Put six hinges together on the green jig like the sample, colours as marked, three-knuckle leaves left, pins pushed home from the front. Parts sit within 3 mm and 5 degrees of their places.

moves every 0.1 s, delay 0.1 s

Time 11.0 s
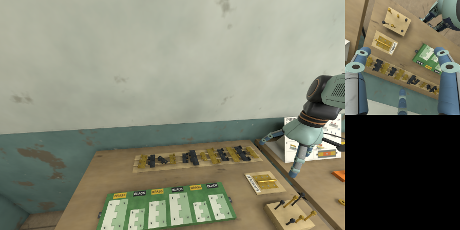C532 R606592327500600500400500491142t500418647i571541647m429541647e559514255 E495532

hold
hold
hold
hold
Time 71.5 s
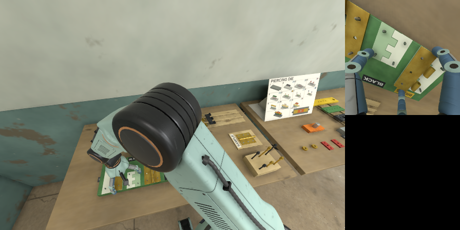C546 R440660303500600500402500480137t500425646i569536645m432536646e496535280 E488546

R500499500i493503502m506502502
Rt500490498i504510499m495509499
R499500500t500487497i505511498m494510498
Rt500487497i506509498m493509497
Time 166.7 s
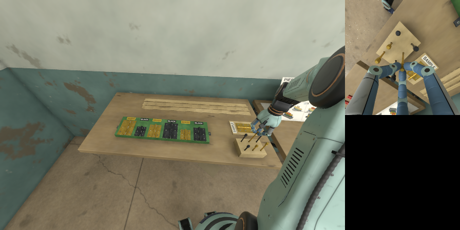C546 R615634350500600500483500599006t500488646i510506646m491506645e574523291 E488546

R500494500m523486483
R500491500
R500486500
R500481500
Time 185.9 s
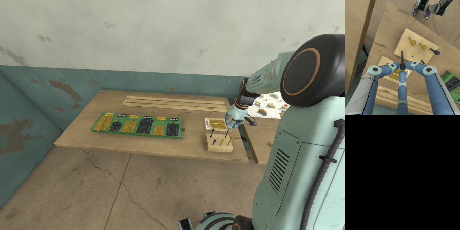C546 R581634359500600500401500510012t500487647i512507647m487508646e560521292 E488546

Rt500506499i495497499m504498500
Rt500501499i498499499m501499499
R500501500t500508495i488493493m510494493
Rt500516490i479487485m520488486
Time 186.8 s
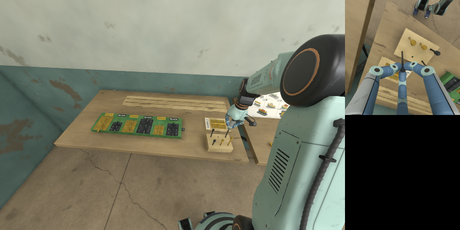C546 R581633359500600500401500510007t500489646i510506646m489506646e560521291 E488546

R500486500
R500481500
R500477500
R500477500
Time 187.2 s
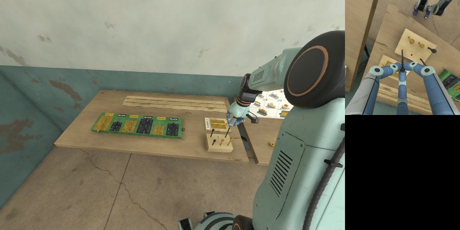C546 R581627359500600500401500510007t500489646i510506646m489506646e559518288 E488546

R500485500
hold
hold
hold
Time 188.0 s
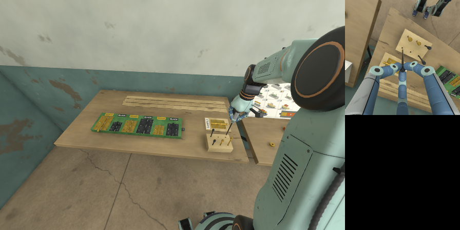C546 R581618359500600500401500510007t500489646i510506646m489506646e558516284 E488546

R480468494496498499500
R468471491492496497500
R455482488487493493500t500515491i481489487m519490488
R445494486483491489500t500517490i478488485m521488486
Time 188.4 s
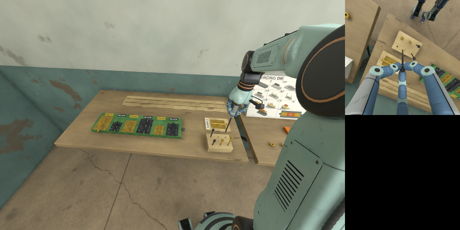C546 R570605356504600492400504506007t500489646i510506646m489506646e552514280 E488546

R439505484482488484500t500519488i476486482m523487483
R438512483482486481500t500520488i475485481m524486482
R438518482485484477500
R438522482489481473500
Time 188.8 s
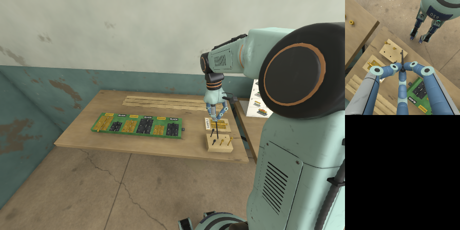C546 R545608348532590471406528483006t500490646i510506646m489506645e539519289 E488546

R438526480494478471500
R439528480500475470500t500517490i478487484m522488485
R441528479507472472500t500513492i482490488m517490489
R441529478512469473500
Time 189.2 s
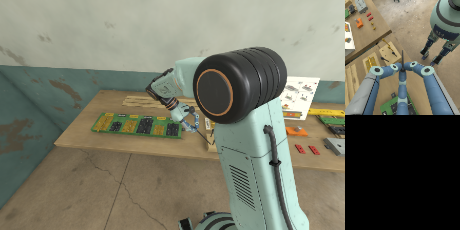C546 R520618340576564487438563453006t500490646i510506646m489506645e514530292 E488546

R443528477517466477500t500515492i481489487m519489488
R443529477521463482500t500517491i478487485m521488486
R444528477523462488500t500519489i476486483m523487484
R445528478523461493500t500520488i475486481m524487482
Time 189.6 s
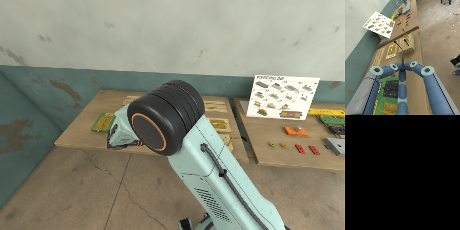C546 R496630332584533543488589456006t500490646i510506646m489506645e489542281 E488546

R446528478522460498500
R448527479520461503500
R448528481517462506500
R448529482514465508500
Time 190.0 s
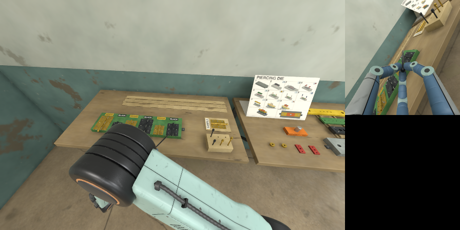C546 R471641324544510589507599486006t500490646i510506646m489506645e473556267 E488546

R452532484510474507500
R457534488506483505500
R470534494502492502500
R482530498
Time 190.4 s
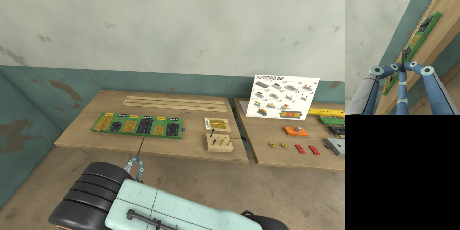C546 R450655317511500599500600500006t500490646i510506646m489506645e464573261 E488546

R491522501
R497515502
R500508501t500517490i478487484m521488485
Rt500514492i482489488m517490489
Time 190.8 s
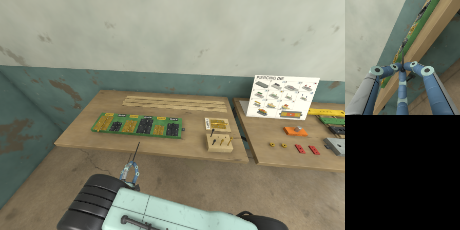C546 R446664317510500599500600500006t500490646i510506646m489506645e462580260 E488546

hold
Ri482490488
R500500501
hold
hold
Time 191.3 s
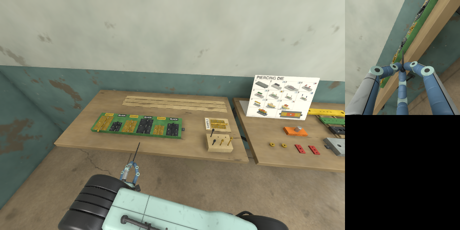C546 R446664317510500599500600500007t500490646i510506646m489506645e462580261 E488546

hold
hold
R501499505
R502498511
R503496517
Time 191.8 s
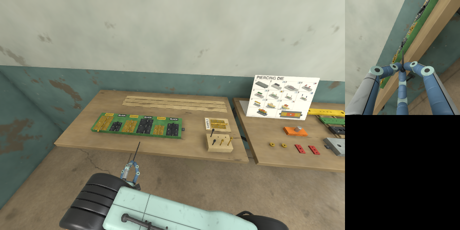C546 R447663319510500599500600500007t500490646i510506646m489506645e462580262 E488546

R503496520
R503496519
R503497518
R502498514
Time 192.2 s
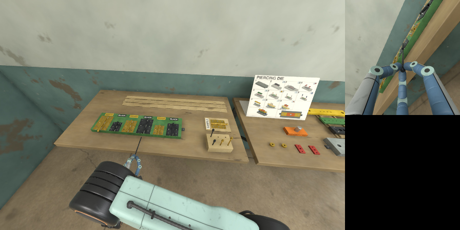C546 R448662327510500599500600500007t500490646i510506646m489506645e464578268 E488546

R501499510
R500500507
R500501506
R499501505
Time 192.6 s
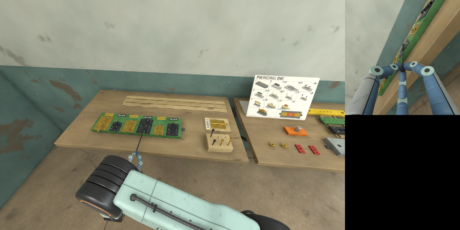C546 R448662331510500599500600500007t500490646i510506646m489506645e465578271 E488546

R499501505
R500500505
R500500504
R500500503
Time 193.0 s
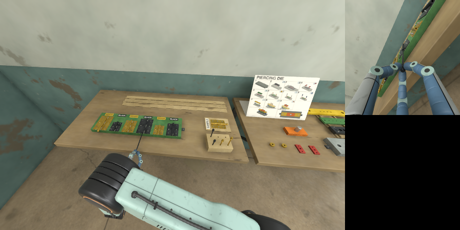C546 R448662333510500599500600500007t500490646i510506646m489506645e465578272 E488546

hold
hold
hold
R501500503
R502500507
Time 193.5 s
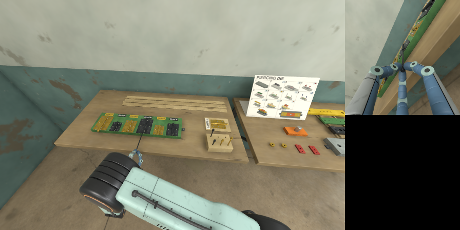C546 R448662334510500599500600500007t500490646i510506646m489506645e465578273 E488546

R503500510499500500500
R503500513497500501500
R503500518495500501500
R503499523493500501500
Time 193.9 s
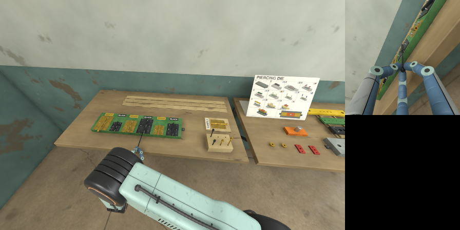C546 R449662340510504599499600496007t500490646i510506646m489506645e468576277 E488546

R502499525492499501500
R503498525491500501500
R503499525491500501500
R502499525492500501500
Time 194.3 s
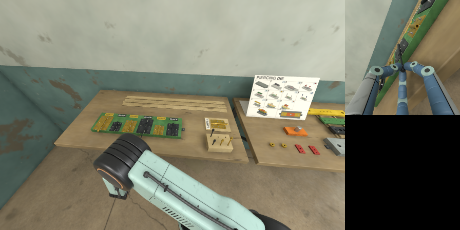C546 R450662351510517598498599483007t500490646i510506646m489507646e473570284 E488546

R502499525494500500500
R503500524496500500500
R502500520i480488487m519489488
R501501514
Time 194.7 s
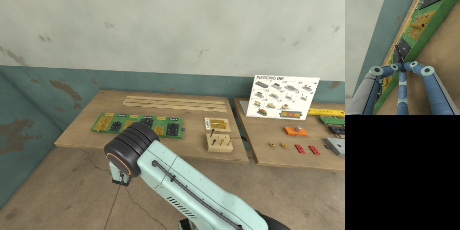C546 R451662360510522597498597478007t500490645i510506646m489507646e477568289 E488546

R501501510t500516491i478487484m522488485
R501501507t500518490i475486481m524486483
R500501505t500519489i474485480m525486482
R500501503
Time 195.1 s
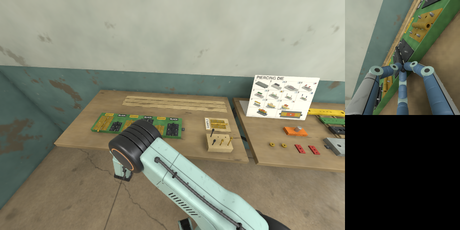C546 R452662364510522597498597478006t500490645i510506646m490507646e478568291 E488546

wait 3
Rt500510495i486492491m513492492
Rt500499500i499500500m501500500
Rt500498500i502501500m498501500
Rt500496500i503502500m497502500
Rt500494500i505503500m495503500
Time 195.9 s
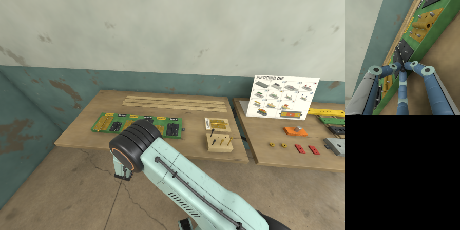C546 R452662364510523597498597478011t500487646i512507647m488508646e478568291 E488546

Rt500493500i506503500m495503500
Rt500495501i506504500m496502501
Rt500498501i505503500m496501501
Rm498500500
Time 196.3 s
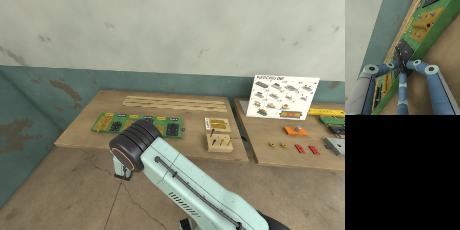C546 R452662364510523597498597477023t500481646i518510646m484510646e478568291 E488546

Ri499500500m498500501
hold
Ri498499500
R500500499
hold
R499499496m500499500
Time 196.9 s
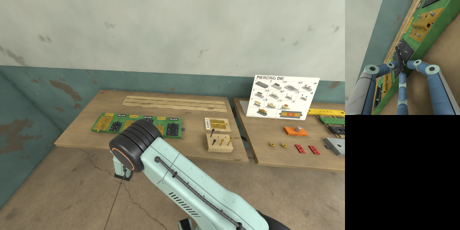C546 R452662364510523597498597477023t500481647i517510646m482510647e478568291 E488546

R499498492m501499500
R499497488
R499497485
R499497486m501500500
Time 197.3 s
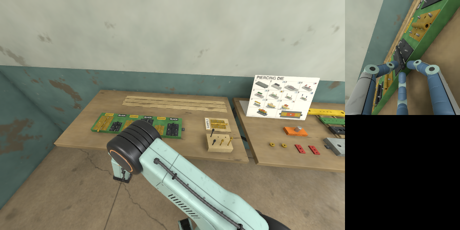C546 R451661360510523597498597478022t500481647i517510646m483509647e477566288 E488546

hold
hold
hold
hold
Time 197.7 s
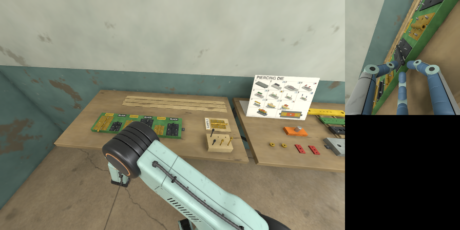C546 R451660357510523597498597477022t500481647i517510646m483509647e476566287 E488546

R500495498
R502489496
R508481495498506498500
R517475495495513496500
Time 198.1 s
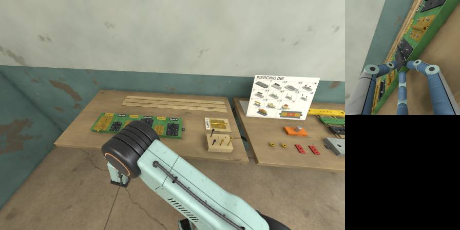C546 R452657356511523597498597477022t500481647i517510646m483509647e478562286 E488546

R532472497489523493500
R546474499483533492500
R554480502477539495500
R557486505474541499500
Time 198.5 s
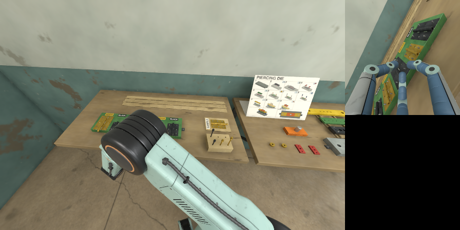C546 R468646355548537580495592461022t500481647i517510646m484509647e485551287 E488546

R559487507471541506500
R560487508471540514500
R563486508475537523500
R566486507480534529500
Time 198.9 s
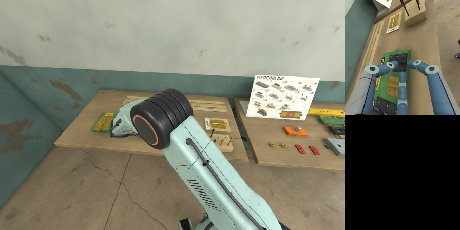C546 R495641356572567521455567441022t500481647i517510646m484510647e504543299 E488546

R569486506488530534500
R569486506496527535500
R569486504504523533500
R568487503510519529500
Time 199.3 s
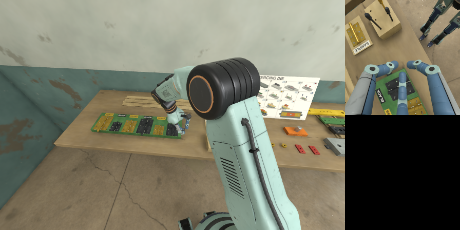C546 R523636357531594487410524464022t500481647i517510646m484509647e534527298 E488546

R564490502512514522500
R560494502511510515500
R552498502507505507500
R539501502
